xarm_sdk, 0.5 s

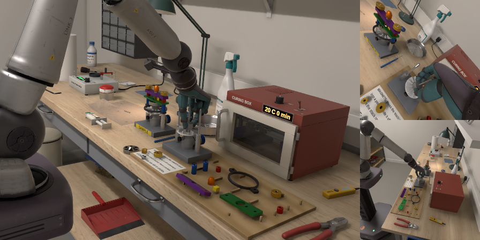R 569 117 107, 0 1 -100, 93 37 1, 17, tips 15 33 124, 24 64 125, 6 64 125, -10 42 56, -22 42 51. Base. Camera -97 -702 456, 58 75 -31, 80 -59 7
arm.set_servo_cartesian([569.3, 116.8, 107.0, 179.7, -0.2, 111.5])
arm.set_gripper_position(147)
arm.move_thumb(15.4, 32.6, 123.9)
arm.move_index(23.7, 64.0, 125.0)
arm.move_middle(5.8, 64.3, 125.0)
arm.move_ring(-10.2, 41.8, 56.4)
arm.move_little(-21.9, 42.1, 51.1)
base.move(0.0, 0.0, 0.0)

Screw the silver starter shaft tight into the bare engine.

arm.set_servo_cartesian([569.8, 116.8, 107.3, 179.7, -0.1, 111.5])
arm.set_gripper_position(301)
arm.move_thumb(15.3, 22.1, 124.3)
arm.move_index(23.9, 72.1, 125.3)
arm.move_middle(5.8, 72.3, 125.3)
arm.move_ring(-9.9, 40.4, 58.7)
arm.move_little(-21.5, 40.7, 54.0)
base.move(-0.1, 0.0, 0.0)
